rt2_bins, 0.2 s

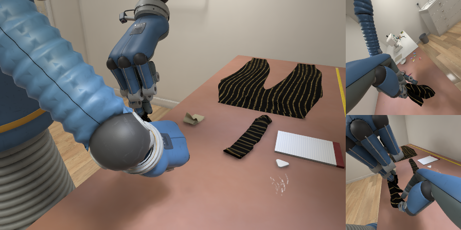R 629 24 129, -63 25 -74, 47 88 -10, 4, tips 27 54 198, 29 98 200, 11 70 119, -18 65 106. L 614 63 246, 21 -5 -98, -9 99 -7, 0, tips 21 -60 199, 32 -79 199, 11 -72 101, -18 -69 90. Camera 952 -403 521, -42 78 -46, 88 47 0

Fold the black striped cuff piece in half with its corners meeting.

0 128 128 128 128 128 128 255 127 129 128 128 126 128 128 128 128 128 128 128 128 128 128 128 128 128 255 128 128 128 128 128 128 128 128 128 128 128 128
